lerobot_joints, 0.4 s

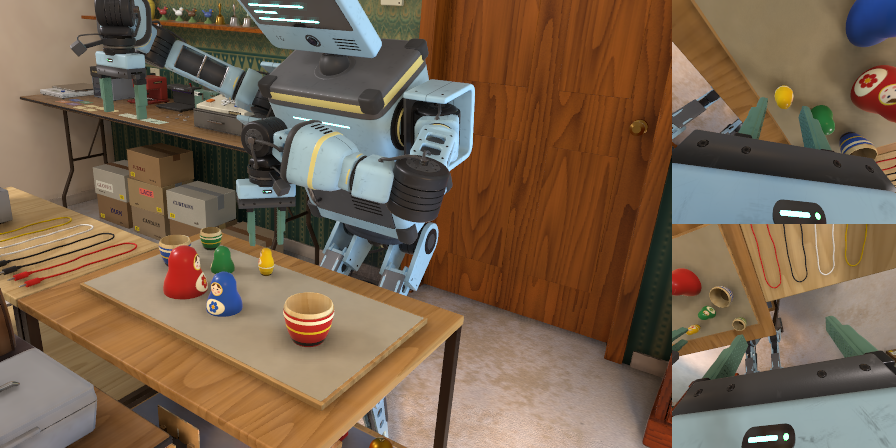R joints 154 48 -100 93 -66 105 -134, 496 -291 307, 0 0 -100, 0 -100 0, 110. L joints 110 28 -77 111 85 -101 133, 448 87 92, 0 0 -100, 78 -63 0, 45. Torso joints 377. Base. Camera 1261 864 551, -75 -56 -35, -61 80 3
{"right_j1.pos": 154.3, "right_j2.pos": 48.5, "right_j3.pos": -99.9, "right_j4.pos": 92.9, "right_j5.pos": -65.9, "right_j6.pos": 105.2, "right_j7.pos": -134.3, "right_grip.pos": 100, "left_j1.pos": 110.0, "left_j2.pos": 27.7, "left_j3.pos": -77.2, "left_j4.pos": 110.9, "left_j5.pos": 85.1, "left_j6.pos": -101.0, "left_j7.pos": 132.7, "left_grip.pos": 41, "t1.pos": 376.8, "forward.pos": 0.0, "left.pos": 0.0, "turn_left.pos": 0.0}

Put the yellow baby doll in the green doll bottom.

{"right_j1.pos": 154.3, "right_j2.pos": 48.5, "right_j3.pos": -99.9, "right_j4.pos": 92.9, "right_j5.pos": -65.8, "right_j6.pos": 105.2, "right_j7.pos": -134.3, "right_grip.pos": 100, "left_j1.pos": 107.7, "left_j2.pos": 27.9, "left_j3.pos": -78.7, "left_j4.pos": 110.9, "left_j5.pos": 82.3, "left_j6.pos": -99.3, "left_j7.pos": 132.3, "left_grip.pos": 36, "t1.pos": 376.8, "forward.pos": 0.0, "left.pos": 0.1, "turn_left.pos": 0.0}
